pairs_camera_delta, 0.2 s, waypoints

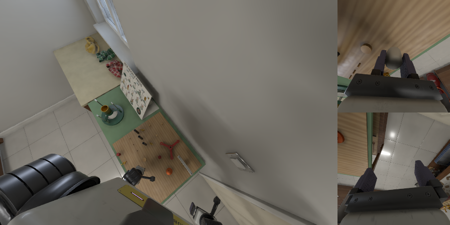R 172 534 601, 0 38 93, 89 42 -17, 94. L -196 421 779, 0 38 93, -38 86 -35, 36. Base. Head 27 68. Camera 960, 0 -37 -93

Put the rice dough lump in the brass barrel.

R: position x=+0 y=+0 z=+0 | L: position x=-28 y=-46 z=-1 rotation rx=+0.0 ry=+0.6 rz=+1.5 grip=-2 | base forward=+0 left=+0 turn_left=+0.0
